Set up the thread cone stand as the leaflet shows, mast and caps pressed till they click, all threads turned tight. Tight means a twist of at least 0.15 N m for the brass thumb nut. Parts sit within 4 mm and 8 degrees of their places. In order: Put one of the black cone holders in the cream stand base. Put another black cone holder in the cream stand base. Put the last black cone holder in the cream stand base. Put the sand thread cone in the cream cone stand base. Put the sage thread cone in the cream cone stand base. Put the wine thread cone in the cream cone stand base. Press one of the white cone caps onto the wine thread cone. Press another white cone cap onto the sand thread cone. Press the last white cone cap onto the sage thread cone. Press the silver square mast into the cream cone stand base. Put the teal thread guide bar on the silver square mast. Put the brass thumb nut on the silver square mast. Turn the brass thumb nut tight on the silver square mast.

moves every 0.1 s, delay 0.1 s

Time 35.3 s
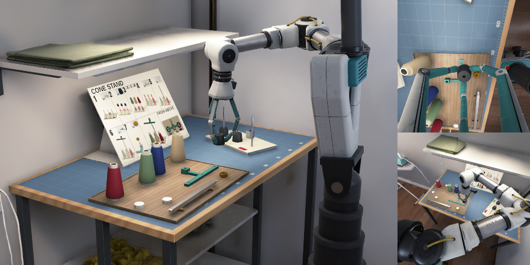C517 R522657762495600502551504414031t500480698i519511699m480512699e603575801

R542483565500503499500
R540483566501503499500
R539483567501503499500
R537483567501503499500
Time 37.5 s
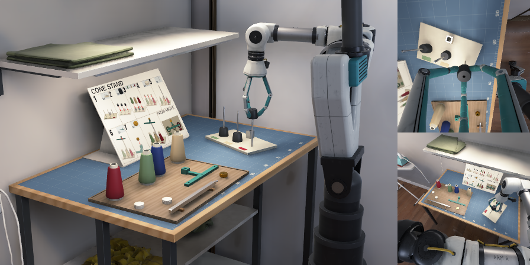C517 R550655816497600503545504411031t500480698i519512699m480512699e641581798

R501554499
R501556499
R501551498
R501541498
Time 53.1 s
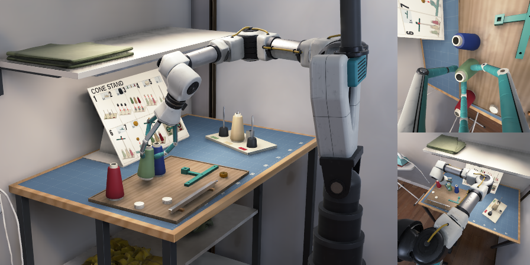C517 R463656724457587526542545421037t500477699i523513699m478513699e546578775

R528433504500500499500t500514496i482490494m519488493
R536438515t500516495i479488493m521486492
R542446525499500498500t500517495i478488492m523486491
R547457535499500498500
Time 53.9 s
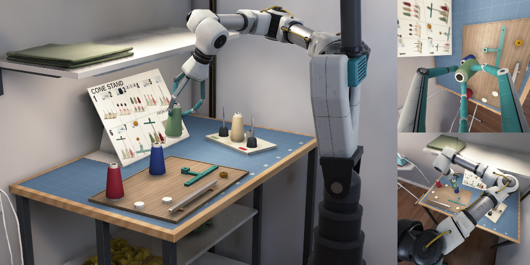C517 R485629739460588525543542420036t500477699i522513699m478513699e568566789

R550484553498500497500e577506525
R547485556498500497500e578508520
R544488558499500497500e577510516
R540491561499500497500e573513510
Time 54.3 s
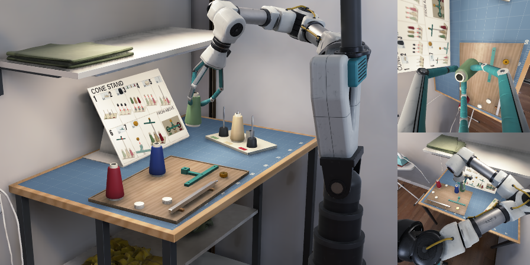C517 R502624759462590523545539420036t500477699i522513699m478513699e596568799

R537494564499500497500e570514506
R533496566498501497500
R531498568498501497500
R527500570499501497500
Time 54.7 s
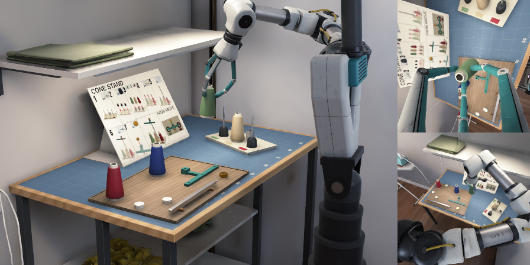C517 R512623779465591521546536419036t500477699i522513699m478513699e616572801

R524502571499500497500
R521504571499500497500
R519505572499500497500
R517506573499500497500i478489493m523485491
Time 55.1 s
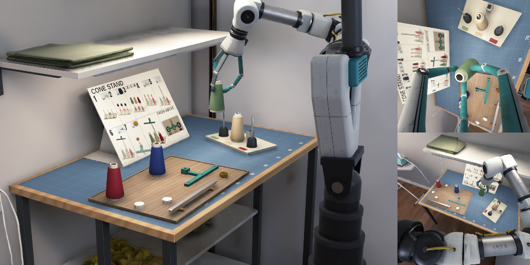C517 R519624801468593519547533418036t500477699i522513699m478513699e627575801

R515507573
R513508573499501498500
R511510572499501498500
R509510572499501497500e492500502
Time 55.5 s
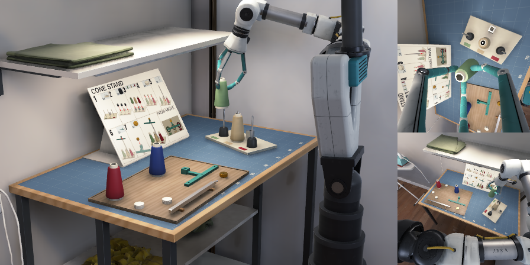C517 R522627824471594517548530417036t500477699i522514699m478513699e630577800

R508511570e487498503
R506509561500500498500
R505507549
R504503531501500499500
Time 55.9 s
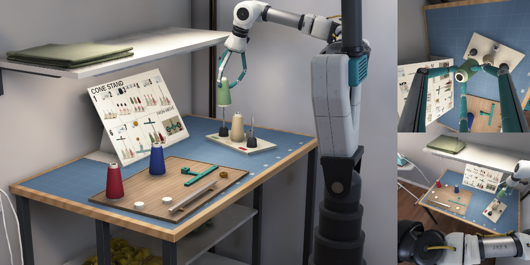C517 R524631844473595516548527417036t500477699i522514699m478512699e626576801

hold
hold
hold
hold
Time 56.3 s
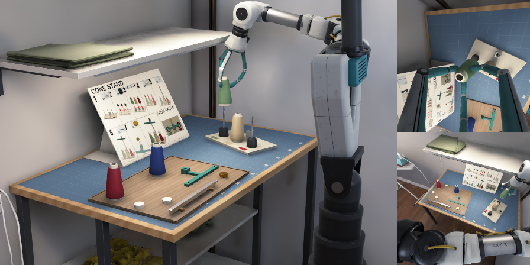C517 R525631849474595516549528417036t500477699i522514699m478512699e625576801

hold
hold
hold
R500497498
Rt500515496m524486491
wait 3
R501502498503500502500
R501507498506500504500
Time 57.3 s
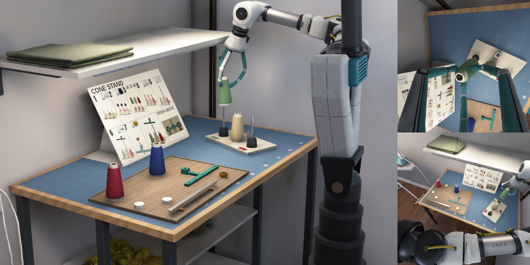C517 R524631849474595517548528417036t500477699i522514699m478513699e625576801

R502513498506500504500
R502518498
R501526498
R500535498
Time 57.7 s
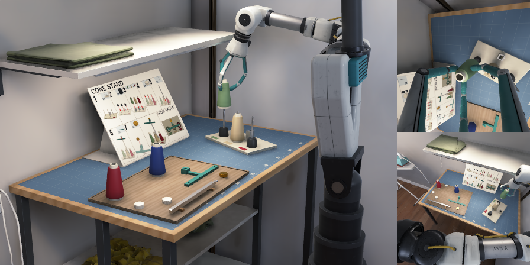C517 R524637849471593522547534419036t500477699i522514699m478513699e629578800

R500546498
R501554498
R501555498
R501550498
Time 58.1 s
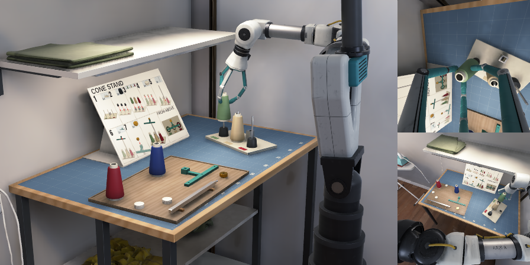C517 R524652849471593522547534419036t500477699i522514699m478513699e629581800

R501540498
R501530498
hold
R500508498
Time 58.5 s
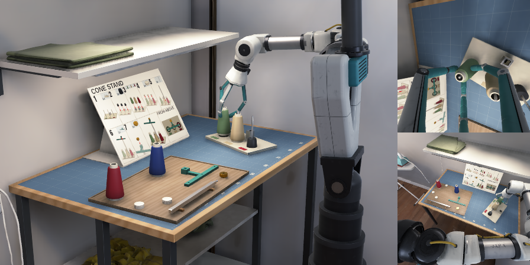C517 R524663849471593522547534419036t500477699i522514699m478513699e629583801

hold
hold
Rt499514497i478488493m524487491
hold
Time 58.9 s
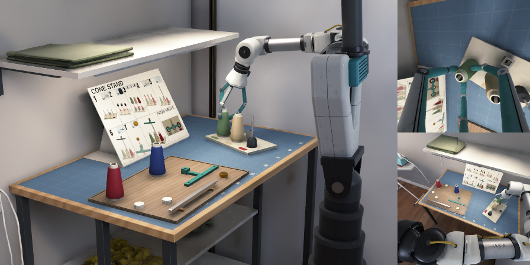C517 R524664849470593522547534419036t500477699i522513699m478512699e629583801

Rt499511498i484491495m519490494
Rt500504499i494497499m506497499
Rt500500499i500501500m499500500
Rt500499499i501501500m499501500
Rt500499500i501501500m499501500
R501498499t500498500i502501500m498501500
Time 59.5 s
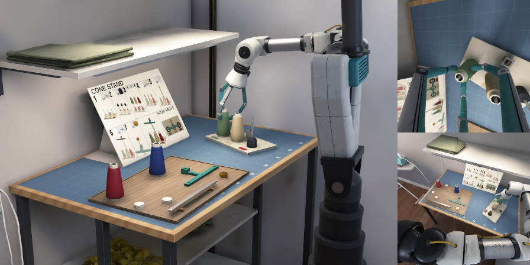C517 R524664849470593522547534419041t500475699i524514699m476513699e629583801

R501494498t500494500i505503500m495503500
R502484496t500488500i511506500m490506500
R502474491t500488501i509505500
R496464478501499500500t500492501m494504500
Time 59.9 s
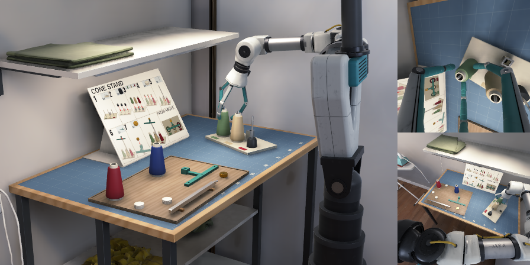C517 R525661848470593522547534419062t500463699i533519699m467519699e630582800

R488461464
R479466450e492492502
R471473441e484491503
R467482435499499499500
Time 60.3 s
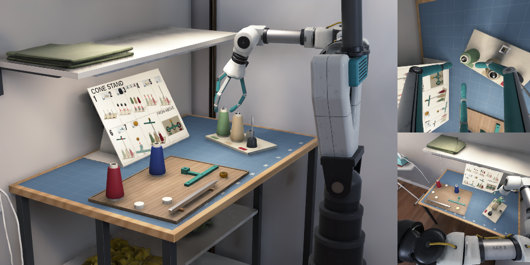C517 R521652838470593522548535419067t500460700i534520699m465520699e630581800

R464487433
R464490433
R463492432500499500500
R463492433500499500500
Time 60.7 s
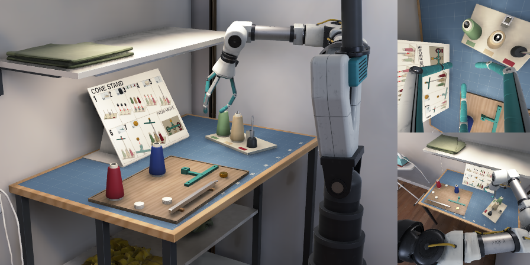C517 R510648818470593522549534420067t500460700i534520699m465520699e622579801

R463493432
R463494433500499500500e456493500
R463495432
R463496432500498500500
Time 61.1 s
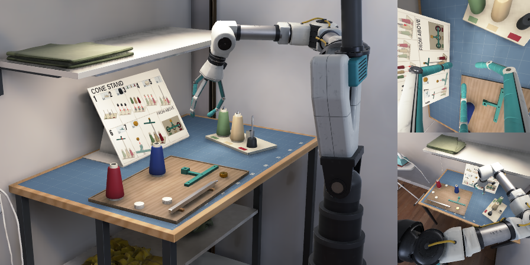C517 R499646798470593522549534420067t500460700i534520699m465520699e609578802

R463496432
R463498432
R463498433499499500500
R463499433e443496484
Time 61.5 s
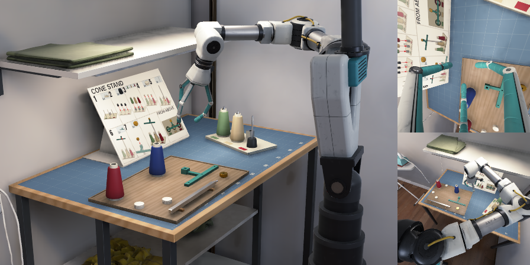C517 R486646775470593521551534421067t500460700i534520699m465520699e588575798

R463500433499499500500e440496479
R463500432e442496477
R463501432500498500500e440498472
R463502432e443499470
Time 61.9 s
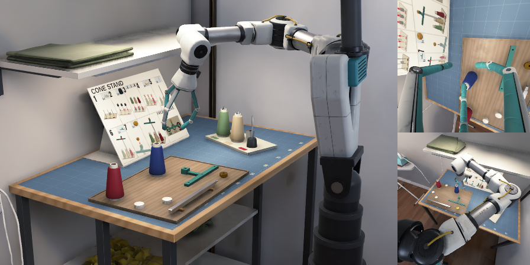C517 R477646757470593520551533421067t500460700i534520699m465520699e574574793

R463502432
R463503433
R463503432500499501500
R463504432
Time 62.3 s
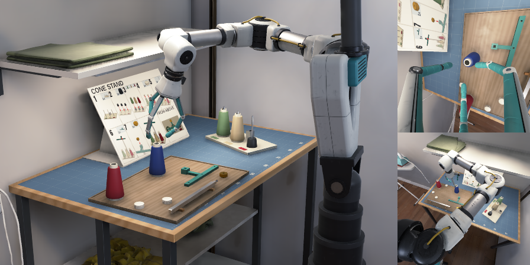C517 R464647734470593520552533422067t500460700i534520699m465520699e551574779

R463504432
R464504433500499500500
R463505433
R464505434500498500500
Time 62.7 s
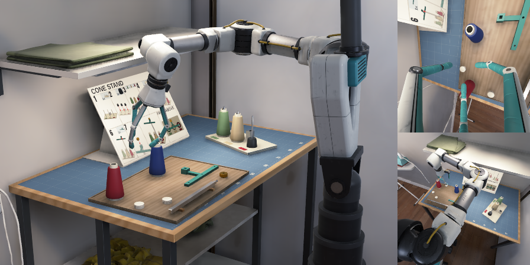C517 R453649714470593520553533422067t500460700i534520699m465520699e536575763

R465505435e463503443
R470504443
R476503454
R485501470
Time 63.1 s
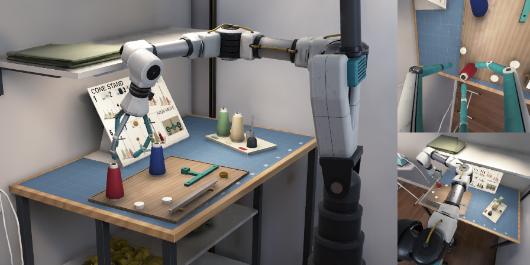C517 R444651697471594519554533423067t500460700i534520699m465520699e527576750

R492500484
hold
hold
hold
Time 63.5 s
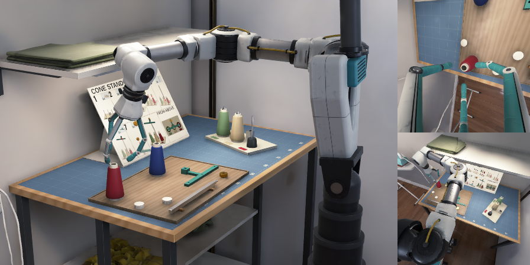C517 R441651692470593519554533423067t500460700i534520699m465520699e524576742

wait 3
R501500499
hold
hold
R500509501t500505500i496498500m504498500
R499519503
R497529504t500505500i496498500m504497500
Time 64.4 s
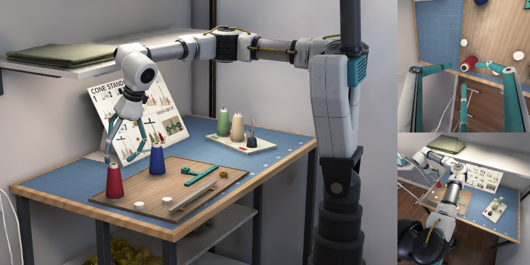C517 R441651692470593519554533423066t500461700i534520699m466520699e524576743

R496534503t500505500i496497500m504497500
R496532502t500505500m504497500
R496527501t500505500i496498500m504498500
R497517501t500505500i496498500m504498500
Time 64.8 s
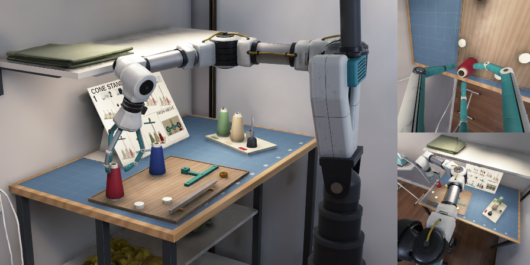C517 R440662693470593519554533423051t500469700i528516699m472516699e524583742

R499509500t500505500i496498500m504498500
Rt500505500i496498500m504498500
Rt500505500i497498500m504498500
Rt500501500i501500500m504498500
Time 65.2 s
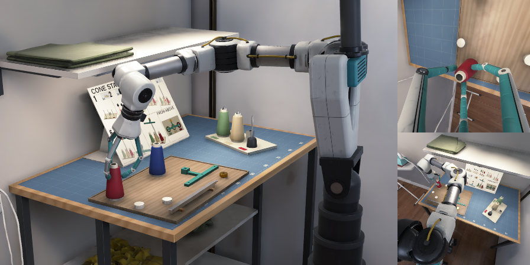C517 R439666694470593519554533423042t500475700i524514699m476514699e524584742

Rt500504499i496498499m504498499
Rt500511496i487493496m512493496
Rt500515495i483490495m516491494
R501498499t500513496m515491495
R505490501m515490495
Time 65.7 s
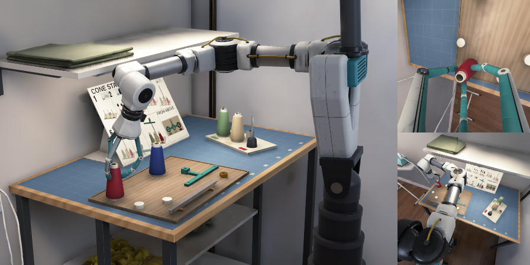C517 R439666694470593519554533423037t500477699i523514699m478513699e524584742

R512480504t500512497i483490495m516490495
R525473514t500513497
R539471525499500500500i483489495m517490495
R550474536499500499500t500514496i482488494m518489494
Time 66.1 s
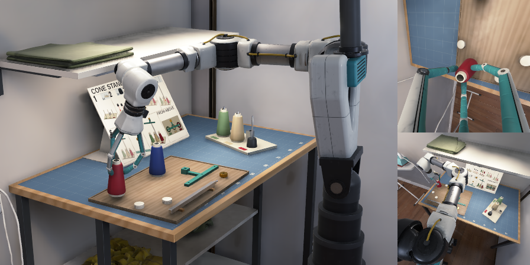C517 R443661696470593519554533423037t500478699i523514699m478513699e527580749

R555478542t500516495i479487493m521487493
R558482545t500517495i478486493m522487492
R558484546500500498500
R558485546
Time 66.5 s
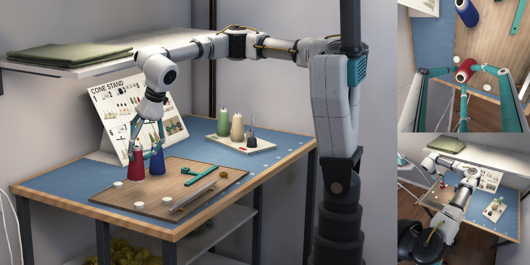C517 R459654709470594518554533423036t500478699i522514699m478513699e539577767

R558486546499500497500i478486492e552490549
R558486546e556492547
R558486547e560494545
R558486547e564495542
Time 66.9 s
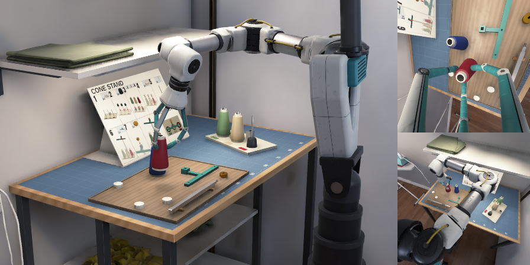C517 R476650724471594517555531422036t500478699i522514699m478513699e555574782

R557486549500500498500
R555485550499500498500
R554485550
R553486551499500498500
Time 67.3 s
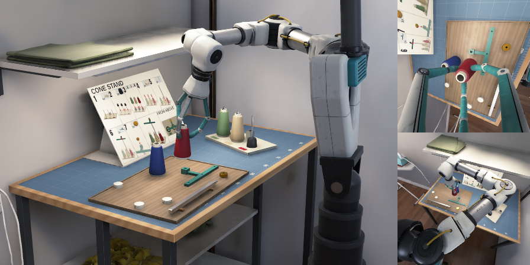C517 R493646740472595516555530422036t500478699i522514699m478513699e576573794

R552486552
R551485553500500498500
R550484554500500498500e580503511
R548484556e580504506
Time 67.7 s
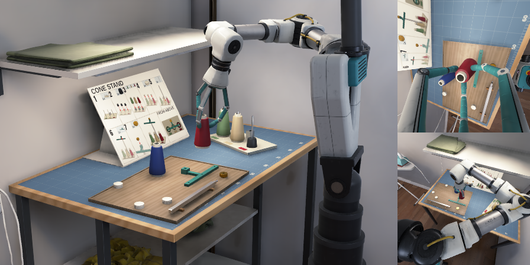C517 R509642756473595515556528422036t500478699i522514699m478513699e600574801

R547485557499501498500e578504501
R546485557499501498500
R545485558
R544484559500500498500
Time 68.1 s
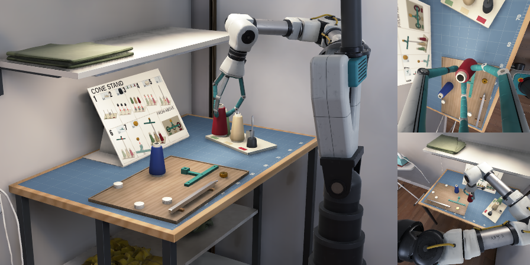C517 R523638774475596515556527422036t500478699i522514699m478513699e623576801

R543484560500500498500
R543484560
R543485560500500498500
R543487560
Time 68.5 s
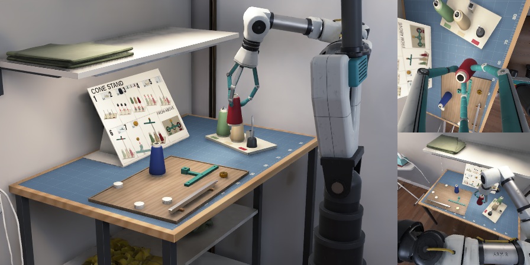C517 R535634793476596514557525422036t500478699i522514699m478513699e641578798

R541489557
R535496549500500499500
R527502537
R517504522
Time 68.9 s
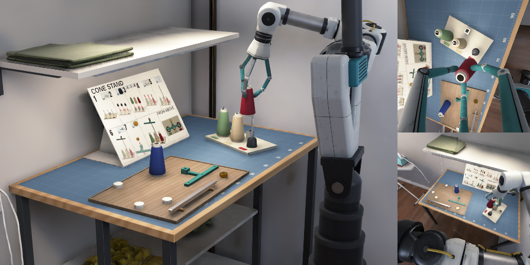C517 R547631811478597513557524422036t500478699i522514699m478513699e651580794

R509502511
Rt500515496m523487492
hold
hold
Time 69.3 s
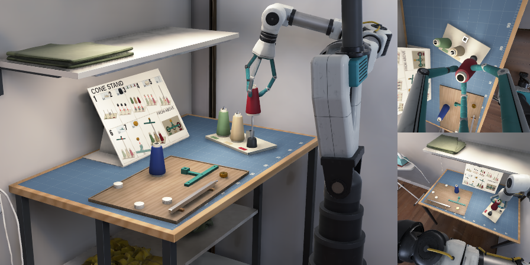C517 R550632815478597513557524422036t500478699i522514699m478513699e653581793

hold
R500500498502500501500
R501503497503500502500
R501509497
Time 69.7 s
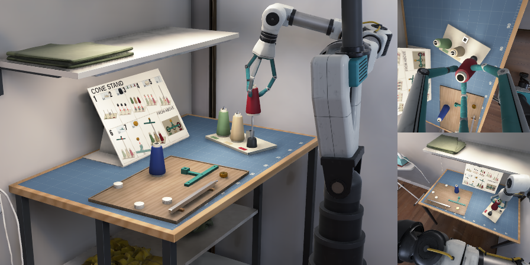C517 R550633815477596515557525422036t500478699i522514699m478513699e653581793

R501515498
R501525498
R500535498
R501546498
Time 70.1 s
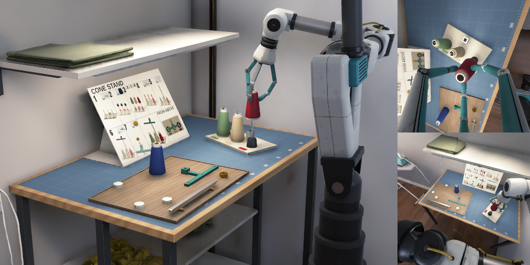C517 R550640815476596516557527422036t500478699i522514699m478513699e655581792

R501554499
R501555499
R501551498
R501540498
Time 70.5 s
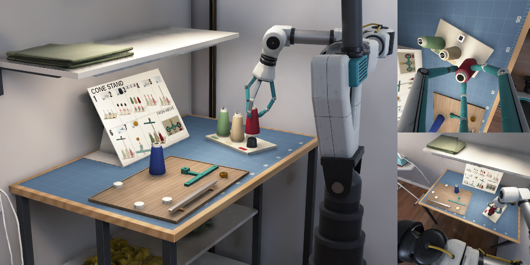C517 R550656816477596516557527422036t500478699i522514699m478513699e656581792

R501530498i477487492
R500517498
R501509498
R500502498
